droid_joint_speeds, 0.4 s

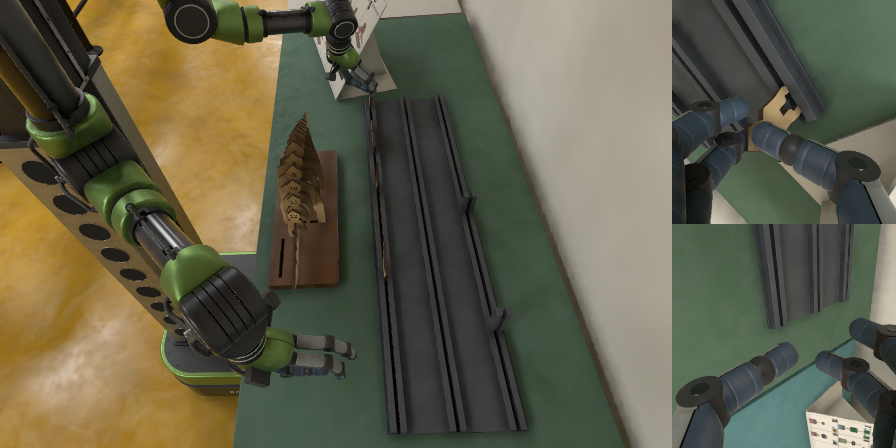R joints 47 -10 108 0 -97 -47, 387 -448 167, 64 1 -77, 77 1 64, 23, tips 0 1 141, 12 52 147, -12 29 147. L joints 20 -1 82 -20 -79 -50, 477 371 57, 47 -8 -88, -69 59 -42, 0, tips 0 -12 134, 12 -32 147, -12 -22 151. Torso joints 817. Base. Camera 451 -653 810, -6 59 -80, 100 0 -7

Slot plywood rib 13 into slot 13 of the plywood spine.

[0.00, 0.00, 0.00, 0.00, 0.00, 0.00, 0.82, 0.000, 0.000, 0.000, 0.000, 0.000, 0.000, 0.000, 0.000, 0.000, -0.02, -0.07, 0.36, 0.01, -0.29, -0.06, 1.00, 0.000, 0.000, 0.000, 0.000, 0.000, 0.000, 0.000, 0.000, 0.000, 0.000, 0.000, 0.000, 0.000]
